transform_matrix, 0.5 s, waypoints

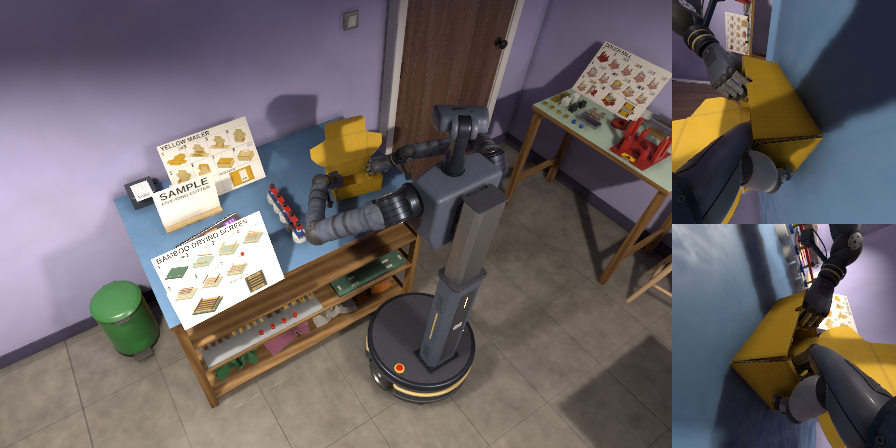R 572 -67 870, 55 -8 -83, 22 98 5, 17, tips 15 32 123, 21 64 126, 4 63 125, -12 60 122, -28 60 109. L 618 142 847, 63 -7 -77, 11 99 0, 4, tips 12 -37 124, 19 -55 124, 3 -57 124, -13 -58 121, -28 -58 110. Base. Camera -803 984 2397, 58 -35 -74, -52 -85 0
right matrix: -0.809 0.216 0.547 0.572 0.206 0.975 -0.080 -0.067 -0.551 0.048 -0.833 0.870; gripper: 0.017; thumb: 0.015 0.032 0.123; index: 0.021 0.064 0.126; middle: 0.004 0.063 0.125; ring: -0.012 0.060 0.122; little: -0.028 0.060 0.109
left matrix: -0.766 0.113 0.632 0.618 0.089 0.994 -0.069 0.142 -0.636 0.004 -0.772 0.847; gripper: 0.004; thumb: 0.012 -0.037 0.124; index: 0.019 -0.055 0.124; middle: 0.003 -0.057 0.124; ring: -0.013 -0.058 0.121; little: -0.028 -0.058 0.110
base: 0.000 0.000 0.000

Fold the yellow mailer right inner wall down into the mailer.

right matrix: -0.736 0.218 0.641 0.579 0.222 0.972 -0.075 -0.071 -0.639 0.087 -0.764 0.866; gripper: 0.001; thumb: 0.018 0.058 0.113; index: 0.020 0.047 0.121; middle: 0.005 0.054 0.122; ring: -0.012 0.056 0.120; little: -0.028 0.059 0.109
left matrix: -0.759 0.120 0.639 0.616 0.089 0.993 -0.080 0.141 -0.644 -0.004 -0.765 0.843; gripper: 0.000; thumb: 0.018 -0.072 0.106; index: 0.020 -0.041 0.118; middle: 0.004 -0.052 0.122; ring: -0.012 -0.054 0.120; little: -0.028 -0.055 0.109
